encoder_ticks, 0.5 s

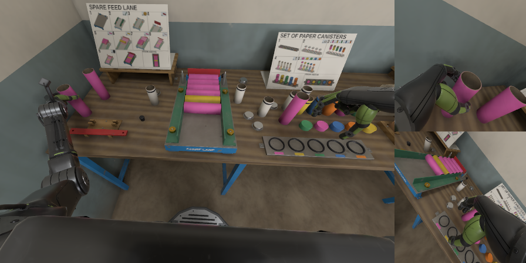R joints 126 97 -106 127 95 -72 8, 362 -350 293, 0 0 -100, 91 41 0, 70, tips 15 4 124, 24 89 125, 6 90 125, -10 40 66, -21 39 59. L joints 29 29 24 63 -1 -35 84, 606 649 129, 87 0 -50, 0 -100 -1, 60, tips 15 -10 124, 24 -85 125, 6 -86 125, -10 -40 66, -22 -39 59. Torso joints 469. Base. Head 3 55. Camera 95 4 607, 57 3 -82, 5 -100 0
3485,3154,847,3493,3124,1227,2134,70,15,4,124,24,89,125,6,90,125,-10,40,66,-21,39,59,2372,2382,2319,2763,2042,1646,3002,60,15,-10,124,24,-85,125,6,-86,125,-10,-40,66,-22,-39,59,469,0,0,2048,2081,2672

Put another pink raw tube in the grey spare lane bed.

3485,3154,847,3493,3124,1227,2133,71,14,4,124,24,90,125,6,89,125,-10,40,66,-21,39,60,2380,2379,2318,2752,2033,1653,3004,36,15,-12,124,24,-79,126,6,-76,125,-10,-40,65,-21,-39,59,469,0,0,2048,2082,2672
